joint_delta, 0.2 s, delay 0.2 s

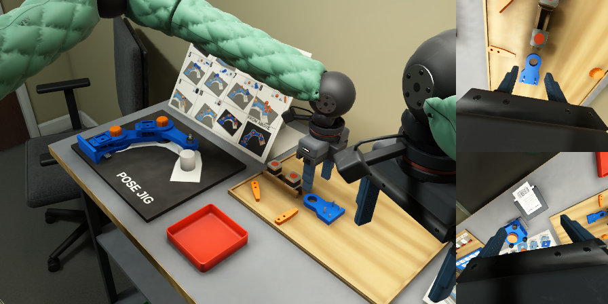R joints 112 71 -86 132 -69 103 -99, 526 -332 298, 0 0 -100, 32 95 0, 110. L joints 107 19 -113 93 105 -72 -23, 792 -49 83, 0 1 -100, 100 -3 0, 54. Torso joints 608. Base. Camera 160 -435 663, 56 59 -58, 73 -68 1

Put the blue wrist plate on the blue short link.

R500501500500500500500500 L480487489490486519520500 B500500500
